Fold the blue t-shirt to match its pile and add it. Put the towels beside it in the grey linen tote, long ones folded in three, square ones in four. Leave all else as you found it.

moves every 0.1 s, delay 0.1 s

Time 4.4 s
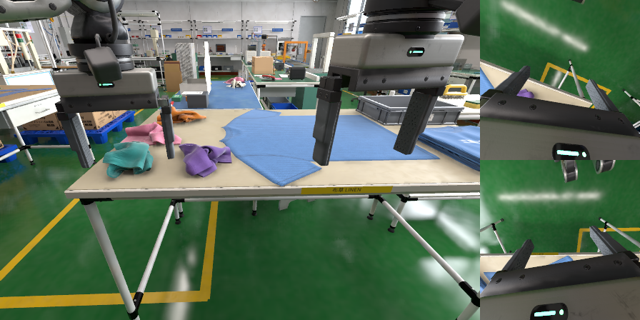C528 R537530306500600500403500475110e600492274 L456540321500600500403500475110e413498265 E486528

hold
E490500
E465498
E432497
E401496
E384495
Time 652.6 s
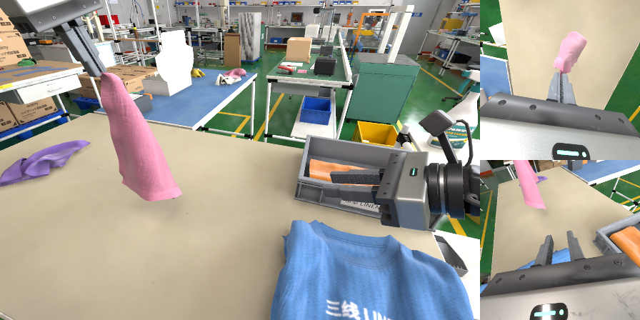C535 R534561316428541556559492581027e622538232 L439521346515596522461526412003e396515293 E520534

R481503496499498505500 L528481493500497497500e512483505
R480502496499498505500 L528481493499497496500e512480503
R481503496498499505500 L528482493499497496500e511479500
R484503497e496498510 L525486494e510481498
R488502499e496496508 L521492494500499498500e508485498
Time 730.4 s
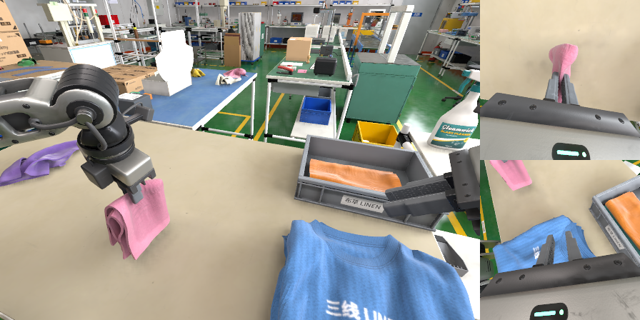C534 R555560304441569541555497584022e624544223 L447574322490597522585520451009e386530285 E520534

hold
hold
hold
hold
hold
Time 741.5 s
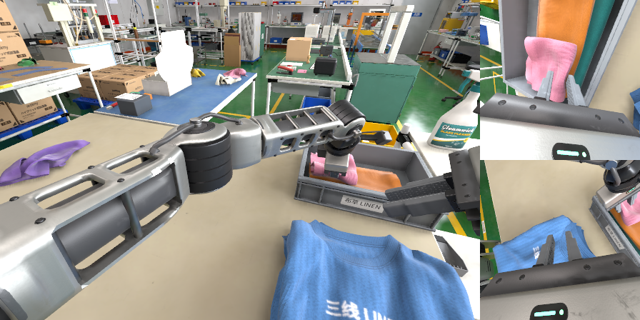C534 R555560304441569541555497584022e624544223 L564588365529586542471550418027e483539309 E520534

L494477489499500500500
L493478492
L492478493
L492478493499500500500
L492478493
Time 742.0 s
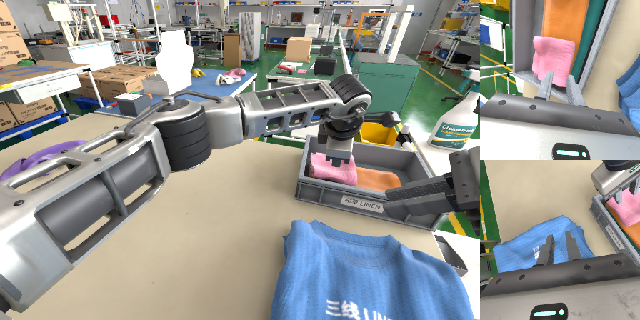C534 R555560304441569541555497584022e624544223 L560575360529586541471549418027e476533312 E520534

L493479494499500501500
L496487496499500501500
hold
hold
hold
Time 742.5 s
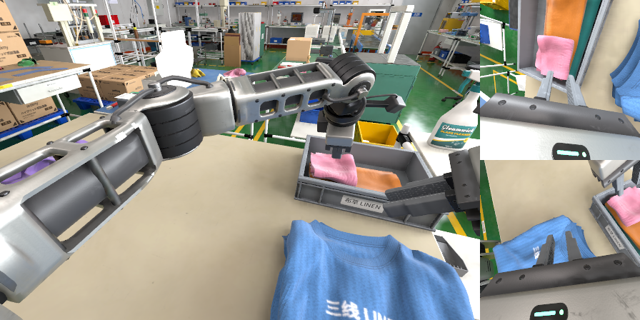C535 R555560304441569541555497584022e624544223 L558570358529587541471548417027e474530313 E520534

L500500500
L488498500499497500500
L468495501498492501500
L452493502497489502503
L447493501496488502500
L447493500496488502500
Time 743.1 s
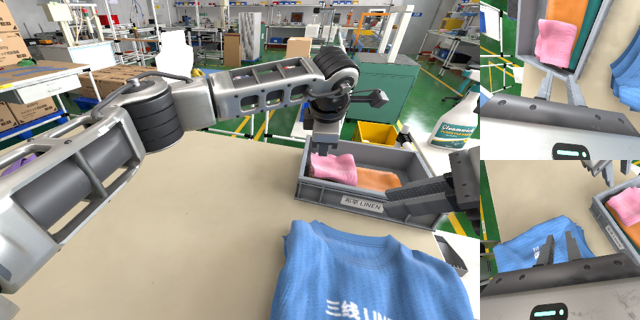C534 R555560304441569541555497584022e624544223 L543568359522588541480545413030e460529317 E520534

L447493501496487502500
L447492501496487502500
L447492501496488503500
L449495501497487501503
L453499501498485499500
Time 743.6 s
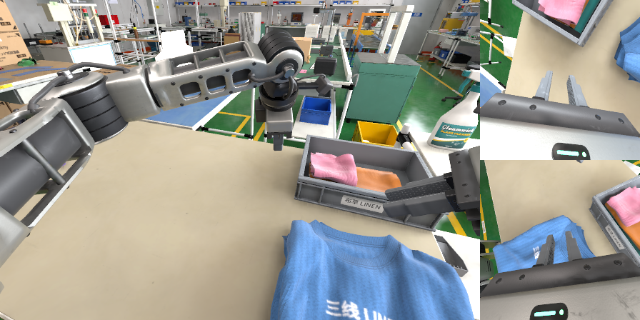C534 R555560304441569541555497584022e624544223 L516564359511592539499539408030e440527317 E520534

L456502500499483497500
L458503500499483497500
L457503501499483497500
L457503501499484496500
L458502501500484496500
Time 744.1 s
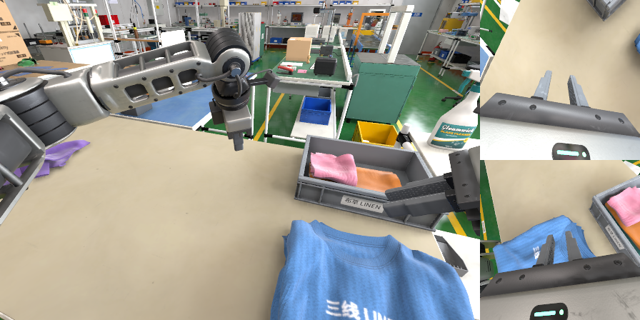C534 R555560304441569541555497584022e624544223 L492565359504592540529537412033e422530313 E520534

L458502501500483496500
L458503501500483497500
L457503501499484497500e471501484
L458502501499484496500e471499482
L458502501500483496500
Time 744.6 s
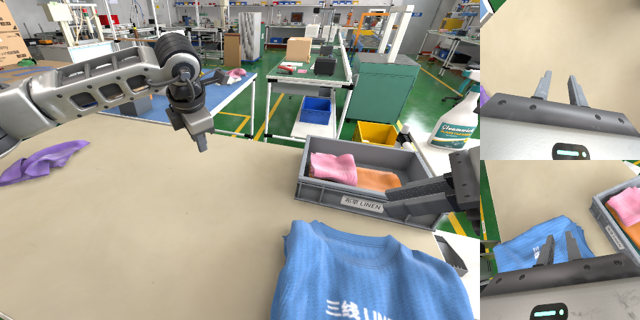C534 R555560304441569541555497584022e624544223 L469566360499592540557533425033e406531305 E520534

L458503501500483497500
L458502501500484497500
L456504501501484496500
L454506503504484496500
L453508505506483496500
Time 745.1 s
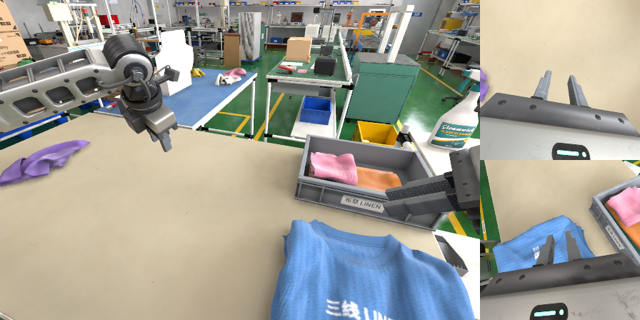C534 R555559304441569541555497584022e624544224 L447567360493591540579529446033e393532294 E520534

L452509505507483497500
L452509504507484497500
L452509504507484496500
L452508505507483496500
L452508505507483497500
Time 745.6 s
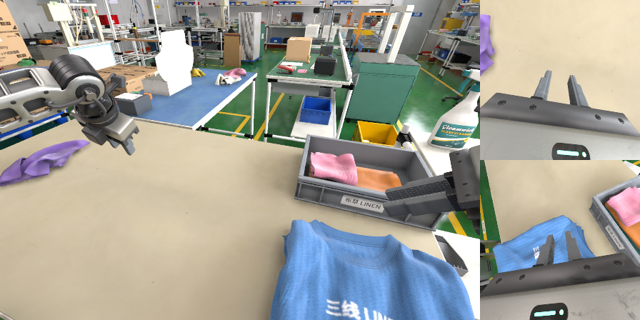C534 R555559304441569541555497584022e624544224 L421572362486587548593528476033e383533280 E520534

L452509505507484497500
L452509504508484496500
L452509504508484496500
L452508504507483497500
L453511506507485496500
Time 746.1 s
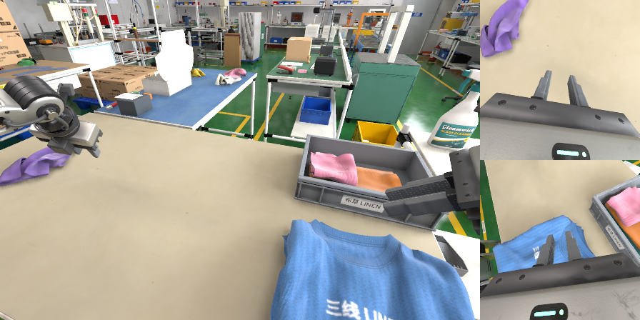C534 R555559304441569541555497584022e624544224 L395577365476581554597523509033e378532270 E520534

L454515509509488496500
L454517511510489496500
L455517511510490497500
L456518511510490497500
L456518511510490496500
